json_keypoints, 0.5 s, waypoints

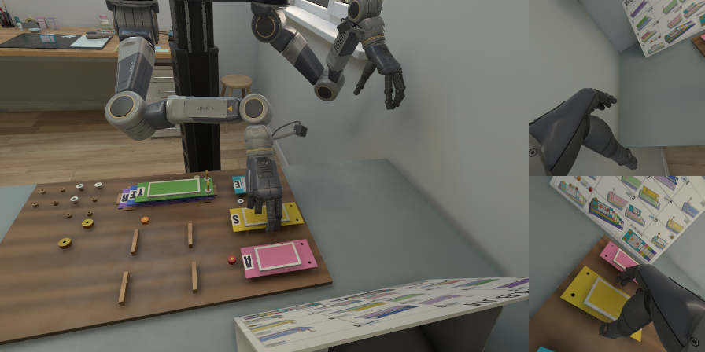R 614 -51 842, 0 0 -100, 97 -25 0, 81, tips 15 -1 125, 23 95 125, 6 96 125, -10 40 66, -21 40 59. L 495 337 1032, 4 1 -100, -99 -10 -4, 96, tips 15 12 123, 21 -106 124, 4 -106 125, -13 -107 122, -28 -104 102. Base. Camera 1000 -305 1311, -67 41 -62, 47 88 8
{"right": {"points": [614.4, -51.4, 961.9, 565.2, -38.6, 842.0, 663.2, -64.2, 841.8], "thumb": [15.0, -0.6, 124.5], "index": [23.3, 95.0, 125.4], "middle": [6.0, 96.5, 125.4], "ring": [-9.9, 40.3, 65.8], "little": [-21.1, 39.5, 59.1]}, "left": {"points": [490.5, 336.4, 1152.1, 437.5, 331.4, 1030.0, 552.7, 343.5, 1034.5], "thumb": [15.1, 12.0, 123.1], "index": [21.1, -105.7, 124.2], "middle": [4.0, -106.2, 125.3], "ring": [-12.5, -106.9, 121.6], "little": [-28.1, -104.4, 102.2]}, "base": [0.0, 0.0, 0.000]}

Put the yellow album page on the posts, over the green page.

{"right": {"points": [614.3, -51.9, 953.4, 564.6, -38.7, 833.5, 664.0, -64.8, 833.4], "thumb": [14.6, -2.4, 124.1], "index": [23.4, 95.1, 125.4], "middle": [6.1, 95.9, 125.4], "ring": [-9.9, 40.4, 66.3], "little": [-20.9, 39.6, 59.2]}, "left": {"points": [490.6, 336.4, 1152.1, 437.6, 331.5, 1029.9, 552.8, 343.6, 1034.4], "thumb": [15.0, 12.0, 123.1]}, "base": [0.1, 0.2, 0.000]}
